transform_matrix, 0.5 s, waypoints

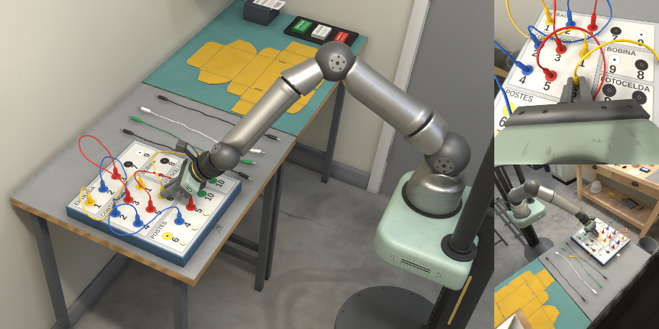R 696 322 61, 68 23 -70, 32 -95 0, 11. Camera 0 1363 1284, 30 -68 -67, -89 -45 6
matrix: 0.660 0.324 0.678 0.696 0.225 -0.946 0.233 0.322 0.716 -0.001 -0.698 0.061; gripper: 0.011

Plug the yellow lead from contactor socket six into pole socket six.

matrix: 0.659 0.324 0.679 0.691 0.224 -0.946 0.234 0.320 0.718 -0.002 -0.696 0.066; gripper: 0.026
